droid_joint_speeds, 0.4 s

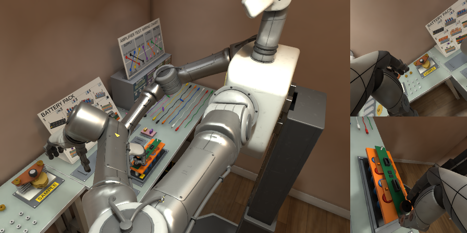R joints 70 -4 -93 63 97 -97 -141, 461 94 102, 0 0 -100, -73 -68 0, 22, tips 14 24 134, 16 77 136, 7 47 80, -11 44 71. L joints -15 98 6 144 53 -58 65, 464 402 423, 0 0 -100, -100 0 0, 104, tips 9 10 133, 25 -112 135, 7 -113 135, -11 -113 131. Torso joints 929. Base. Camera -19 739 1013, 33 -71 -62, -89 -46 5

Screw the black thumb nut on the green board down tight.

[0.00, 0.00, 0.00, 0.00, 0.00, 0.00, 0.00, 0.89, 0.004, 0.018, 0.000, 0.001, -0.020, 0.000, 0.000, 0.000, 0.000, 0.000, 0.000, 0.000, 0.00, 0.00, 0.00, 0.00, 0.00, 0.00, 0.00, 0.00, 0.000, 0.000, 0.000, 0.000, 0.000, 0.000, 0.000, 0.000, 0.000, 0.000, 0.000, 0.000, 0.000, 0.000, 0.000, 0.000]
